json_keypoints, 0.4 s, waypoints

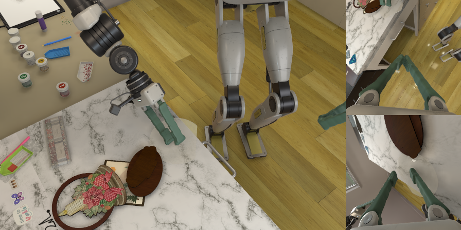R 454 -380 33, 56 45 -70, -54 -44 -72, 39. L 508 -2 123, -9 -60 -79, -76 56 -34, 0. Camera 965 -436 801, -61 7 -79, 11 99 0
{"right": {"points": [387.1, -434.0, 116.3, 470.1, -366.9, 54.0, 438.2, -392.8, 11.6]}, "left": {"points": [519.7, 70.5, 217.7, 500.9, 3.6, 119.4, 516.1, -7.6, 126.1]}}

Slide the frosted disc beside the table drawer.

{"right": {"points": [341.7, -445.0, 111.8, 424.8, -377.2, 49.8, 391.4, -404.2, 6.0]}, "left": {"points": [519.9, 69.9, 217.8, 501.1, 3.1, 119.4, 516.3, -8.1, 126.1]}}
